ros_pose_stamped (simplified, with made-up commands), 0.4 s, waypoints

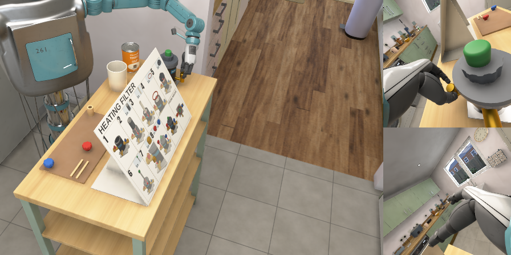R 415 -379 526, 66 75 -6, 75 -65 14, 96, tips 15 -12 123, 21 106 124, 4 106 125. L 442 475 81, -10 -20 -97, -91 40 1, 17, tips 16 -24 124, 16 -68 125, 6 -44 71. Base. Camera 1568 -367 1126, -55 45 -70, 57 82 8
right_pose: {position: {x: 0.4146, y: -0.3786, z: 0.5257}, orientation: {x: -0.638, y: -0.347, z: -0.645, w: 0.238}}
right_gripper: {position: 0.0960}
right_thumb: {thumb_x: 0.0150, thumb_y: -0.0120, thumb_z: 0.1231}
right_index: {index_x: 0.0212, index_y: 0.1056, index_z: 0.1242}
right_middle: {middle_x: 0.0040, middle_y: 0.1063, middle_z: 0.1253}
left_pose: {position: {x: 0.4424, y: 0.4752, z: 0.0809}, orientation: {x: 0.543, y: -0.832, z: 0.055, w: 0.097}}
left_gripper: {position: 0.0172}
left_thumb: {thumb_x: 0.0162, thumb_y: -0.0239, thumb_z: 0.1243}
left_index: {index_x: 0.0164, index_y: -0.0682, index_z: 0.1254}
left_middle: {middle_x: 0.0064, middle_y: -0.0441, middle_z: 0.0708}
base: {forward: 0.0000, left: 0.0000, turn_left: 0.000}

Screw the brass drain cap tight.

right_pose: {position: {x: 0.4149, y: -0.3783, z: 0.5258}, orientation: {x: -0.638, y: -0.347, z: -0.644, w: 0.238}}
left_pose: {position: {x: 0.4426, y: 0.4758, z: 0.0802}, orientation: {x: 0.645, y: -0.756, z: 0.072, w: 0.086}}
left_gripper: {position: 0.0108}
left_thumb: {thumb_x: 0.0153, thumb_y: -0.0251, thumb_z: 0.1244}
left_index: {index_x: 0.0156, index_y: -0.0611, index_z: 0.1255}
left_middle: {middle_x: 0.0064, middle_y: -0.0431, middle_z: 0.0746}
